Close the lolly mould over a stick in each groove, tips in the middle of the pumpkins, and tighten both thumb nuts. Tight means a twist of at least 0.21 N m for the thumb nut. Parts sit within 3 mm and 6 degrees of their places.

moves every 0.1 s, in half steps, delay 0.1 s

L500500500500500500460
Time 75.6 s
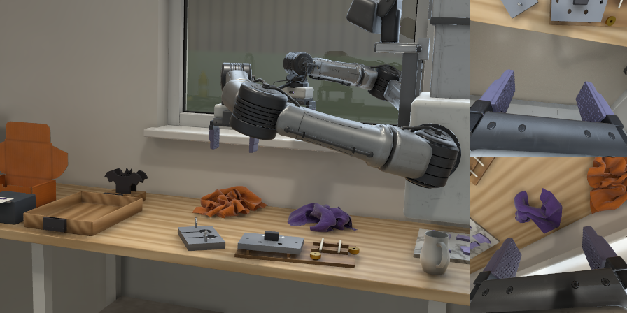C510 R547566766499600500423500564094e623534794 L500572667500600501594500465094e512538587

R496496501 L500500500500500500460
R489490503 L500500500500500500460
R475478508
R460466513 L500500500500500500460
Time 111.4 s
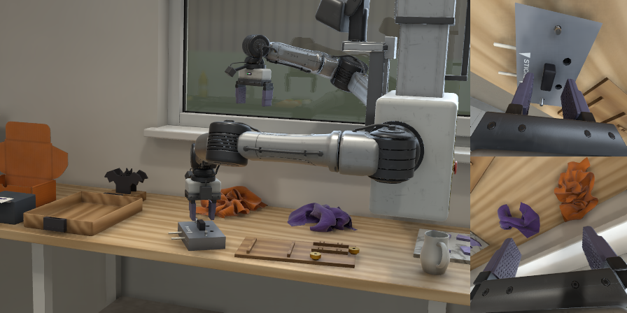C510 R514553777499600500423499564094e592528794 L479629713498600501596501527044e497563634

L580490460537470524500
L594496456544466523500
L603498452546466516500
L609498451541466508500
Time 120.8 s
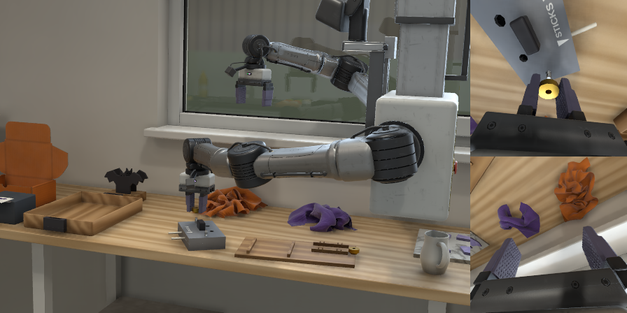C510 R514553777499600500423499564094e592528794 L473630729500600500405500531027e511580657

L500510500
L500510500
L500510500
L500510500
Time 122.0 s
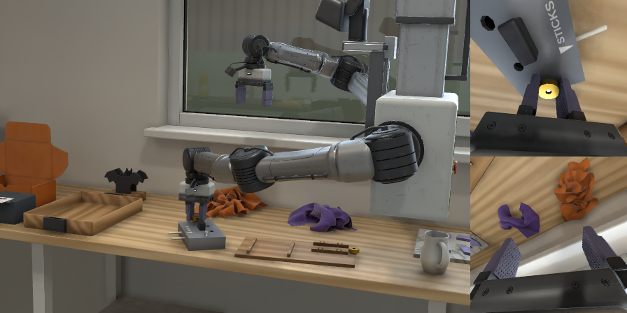C510 R514553777499600500423499564094e592528794 L473637729500600500405500531027e513583658

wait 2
L500504500500548500500
L500504500500596500500
L500504500500622500500
L500504500500624500500
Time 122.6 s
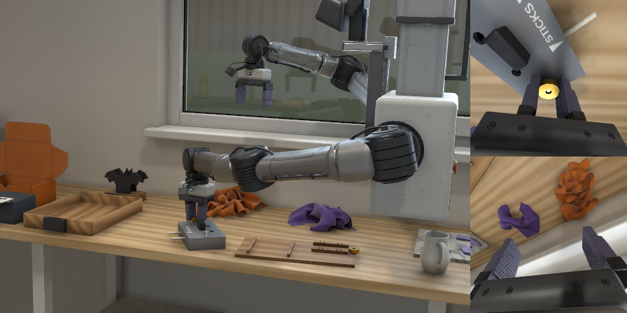C510 R514553777499600500423499564094e592528794 L473637729500600500419500559027e513582658

L500504500500624500500
L500504500500624500500
L500504500500626500500
L500504500500626500500
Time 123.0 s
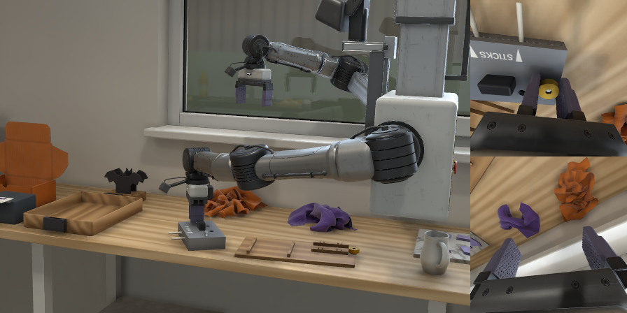C510 R514553777499600500423499564094e592528794 L473637729500600500481500598027e512581658

L500504500500624500500
L500504498500624500500
L500504498500624500500
L500504498500624500500
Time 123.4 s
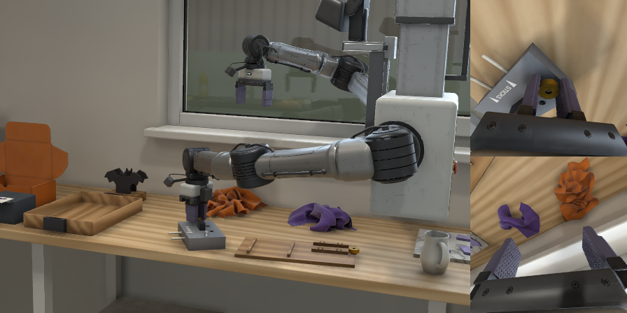C510 R514553777499600500423499564094e592528794 L473637729500600500571500570027e512581658

L500504498500626500500
L500504498500626500500
L500504498500624500500
L499504498500624500500
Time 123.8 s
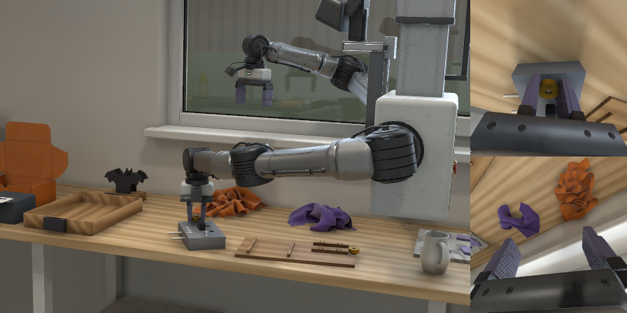C510 R514553777499600500423499564094e592528794 L473637729500600500600500502027e512580658

L499502498500624500500
L499502498500626500500
L499502498500626500500
L498502500500624500500
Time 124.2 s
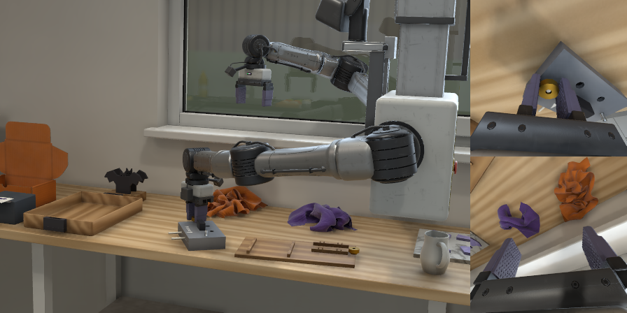C510 R514553777499600500423499564094e592528794 L474637729500600500558500418027e512579658

L498502500500622500500
L498502500500616500500
L498502500500576500500
L498502500500532500500
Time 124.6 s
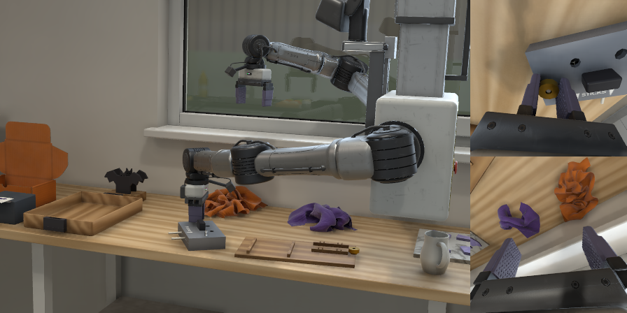C510 R514553777499600500423499564094e592528794 L474637729500600500476500403027e512579658

hold
hold
L500500500
hold
hold
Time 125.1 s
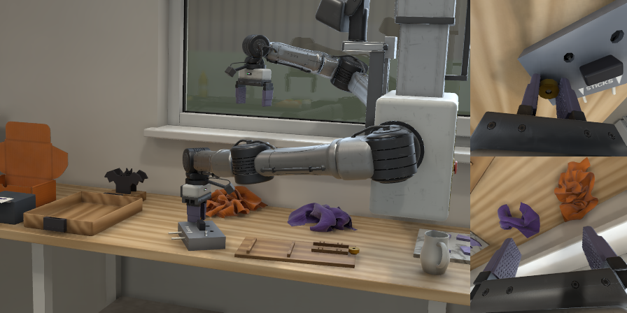C510 R514553777499600500423499564094e592528794 L474637729500600500463500407027e512579658

hold
L500500500500500500510
hold
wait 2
L500500500500496500500
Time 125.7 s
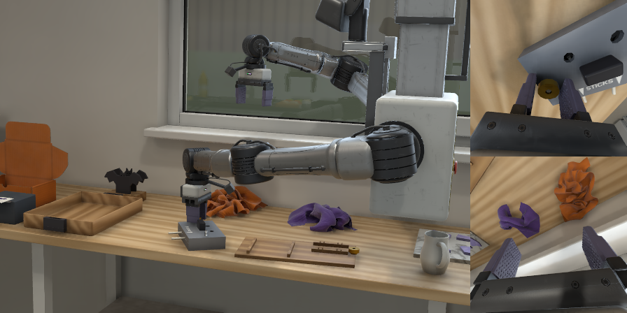C510 R514553777499600500423499564094e592528794 L474637729500600500463500407037e512579658

L500500500500462500500
L498502500500416500500
L498502500500386500500
L500502500500378500500
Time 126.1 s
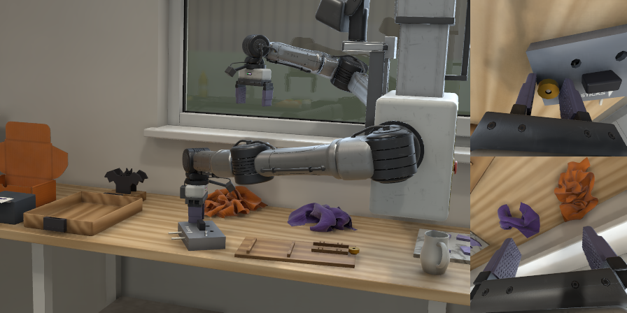C510 R514553777499600500423499564094e592528794 L473637729500600500489500401037e512579658

L500500500500378500500
L500500500500378500500
L500500500500378500500
L500500500500378500500
